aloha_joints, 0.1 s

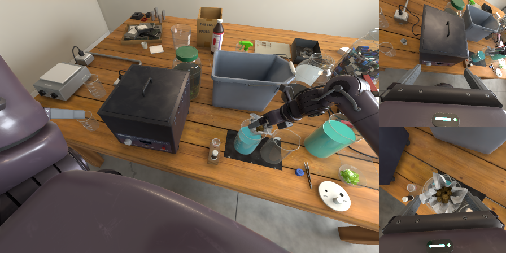R joints 67 29 -64 74 -76 -12 -99, 595 -70 204, 16 36 -92, 71 -68 -15, 110. L joints 157 11 65 143 84 36 -52, 206 438 418, 67 -11 -73, 15 -95 28, 110. Torso joints 788. Base. Camera 120 33 728, 51 25 -82, 44 -90 0
[2.746, 0.183, 1.127, 2.492, 1.461, 0.633, -0.907, 1.00, 1.172, 0.498, -1.119, 1.295, -1.330, -0.218, -1.722, 1.00, 0.788, 0.000, 0.000, 0.000]

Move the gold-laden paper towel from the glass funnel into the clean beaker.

[2.747, 0.184, 1.125, 2.492, 1.462, 0.634, -0.908, 1.00, 1.272, 0.426, -1.212, 1.185, -1.397, -0.167, -1.698, 1.00, 0.788, 0.000, 0.000, 0.000]
